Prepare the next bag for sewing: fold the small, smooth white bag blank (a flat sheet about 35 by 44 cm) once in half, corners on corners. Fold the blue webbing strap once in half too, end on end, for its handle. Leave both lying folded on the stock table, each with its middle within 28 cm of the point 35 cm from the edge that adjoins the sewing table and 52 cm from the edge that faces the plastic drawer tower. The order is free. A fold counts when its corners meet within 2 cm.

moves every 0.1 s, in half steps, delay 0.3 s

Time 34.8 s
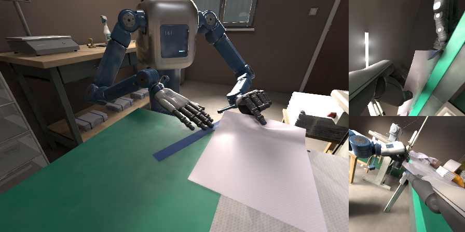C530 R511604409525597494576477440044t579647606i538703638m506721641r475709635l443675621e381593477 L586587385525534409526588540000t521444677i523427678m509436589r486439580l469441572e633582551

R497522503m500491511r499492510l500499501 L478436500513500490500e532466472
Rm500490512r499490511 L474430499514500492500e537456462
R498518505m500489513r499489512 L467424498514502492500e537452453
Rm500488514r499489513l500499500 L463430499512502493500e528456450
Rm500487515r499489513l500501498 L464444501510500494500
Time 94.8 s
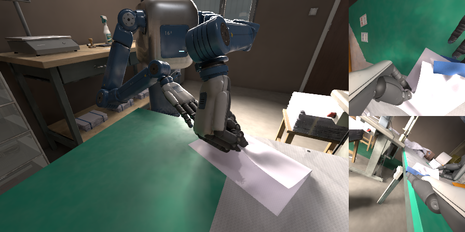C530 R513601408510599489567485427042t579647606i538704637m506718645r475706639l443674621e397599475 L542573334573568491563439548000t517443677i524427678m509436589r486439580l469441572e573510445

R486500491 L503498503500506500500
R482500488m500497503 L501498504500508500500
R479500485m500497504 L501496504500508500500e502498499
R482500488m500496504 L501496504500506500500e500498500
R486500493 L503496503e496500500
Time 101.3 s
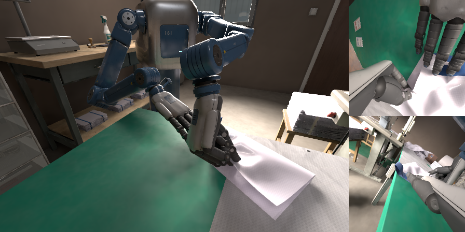C530 R506601384512599489574483434043t579647606i538704638m506719644r475706639l443674621e391591465 L538583331572568486566439543000t517443677i524427678m509436589r486439580l469441572e568515444

Ri500499500m500496505
hold
hold
hold
hold
Rm499496505
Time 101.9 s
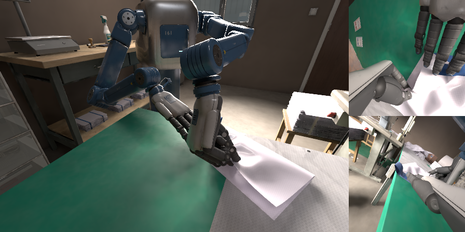C530 R506601384513599489574483434042t579647606i538703638m506718644r475706639l443674621e391591465 L538583331572568486566439543000t517443677i524427678m509436589r486439580l469441572e568514444

hold
R500502506501504504500
R499504513501508504500i500501500
R500504522503512503500
R499502526503514503500m499495505
R499500526504516505500
R499500526504518505500
R499502524503516503500
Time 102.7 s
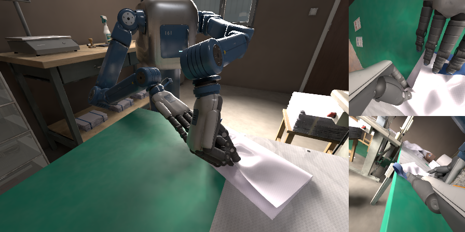C530 R506601386512599488570483431043t579647606i538704637m506719644r475706639l443674621e391593467 L538583331572568486566439543000t517443677i524427678m509436589r486439580l469441572e568515444

R499502520503512503500m501495506
R499502513501508504500
R500502511501506504500m500494506
hold
hold
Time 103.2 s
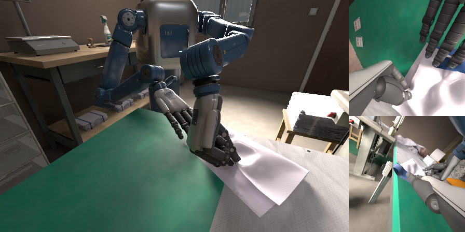C530 R506601391511599487561483423043t579647606i538704638m506718644r475706639l443674621e394597472 L538583331572568486566439543000t517443677i524427678m509436589r486439580l469441572e568515444

Rm500494507
hold
hold
Rm500493507
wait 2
Rm500494507 L501498504
L500498504t505487496i502513496
Rm500493508 Lt505492497i501507497m500502504r500501502l501501502
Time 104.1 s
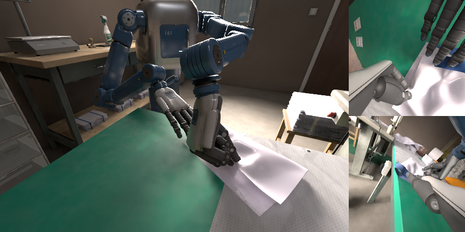C530 R505601392510599486558483421042t579647606i538704638m506718644r475706639l443674621e395597473 L538583331572568486566439543000t517443677i524427678m509436589r486439580l469441572e568515444

Lt504501498i499496499m500501508r500502506l501502507
Lt504507499i497487501m500503512r500502508l500502508
R501502502 Lt504508500i497489500m500500509r500502505l500502505
Rm500494507 Li499492500m500500503r500500503l500500502
L501496504i500498499m500500503r500500503l501500502
Lt500499500m500500503r500500503l501500502
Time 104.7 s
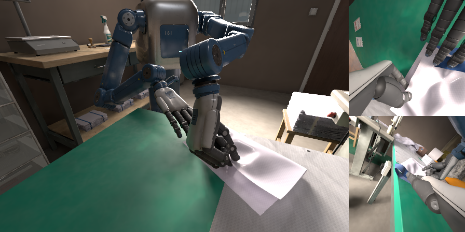C530 R505601392510598486558483421042t579647606i538704638m506717645r475706639l443674621e395597473 L538583331572568486566439543000t520446676i523422678m509438597r486441586l469443578e568515444

Rm500495506 Lt500499500r500500503l501500502
R499502503506500504500 Li500500501m500500502r500500503l500500502
Rm500495505 Lr500501502
Li500501500l500501501
Lr500501501l501501501
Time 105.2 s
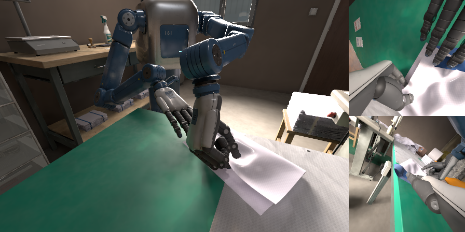C530 R506601392510598485558482421042t579647606i538704638m506717646r475706639l443674621e395597473 L538583331572568486566439543003t521451677i522415678m509438604r486441591l470444582e569515444

hold
hold
L496494501
Rm500495505 L493492498t500498500i500501500
L493492498t500495500i500504500
hold
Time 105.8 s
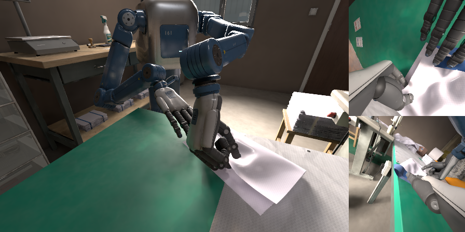C530 R505601392510599486558483421042t579647606i538704638m506718645r475706639l443674621e395597473 L538583331572568486566439543002t521451677i523416678m509438606r486443593l470445585e569515444

Lt500495500i500504500
Lt500496500i501504500
Rm500495506 Lt500496500i501505500
Lt500496500i501505500
Lt500495500i501506500
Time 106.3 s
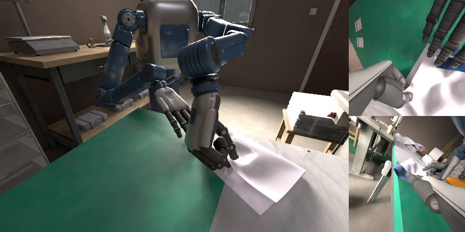C530 R505601392510599486558483421042t579647606i538704638m506718644r475706639l443674621e395597473 L537582331572568486566439543000t521446677i523420678m509438606r486443593l470445585e567514444

Lt500493499i501507499
Lt500492499i500506499
Lt501492498i501508498m500500499
Lt501487496i502513496m500500496r500500497l500499497
Lt501484495i502516495m500501495r500500496l501499496
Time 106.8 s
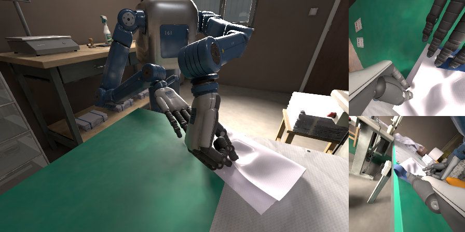C530 R505601392510599486558483421042t579647606i538704638m506718645r475706639l443674621e395597473 L536582331572568486566439543000t521444678i523423679m509438606r486443593l470445585e567514444

Li502516495m500500495r500500496
Lm500500495r500500496l501499496
Lm500500496r500500496
Lm500500496r500499496l500499497
Lm500500496r499499496l500499497
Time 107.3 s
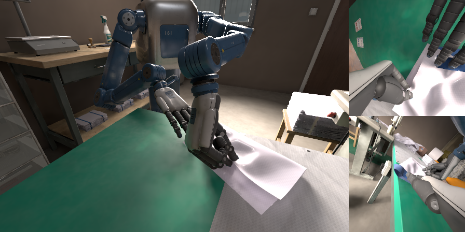C530 R505601392510599486558483421042t579647606i538704638m506718645r475706639l443674621e395597473 L536582331572568486566439543000t521444678i523424679m509438600r486443590l470444581e567514444

L501494504m500500496r499499496l500499497
L501488508m500500496r499499496l500499497
L504480511m500499496r500499497l500499497
L508472516r500498497
L512468519m500498498
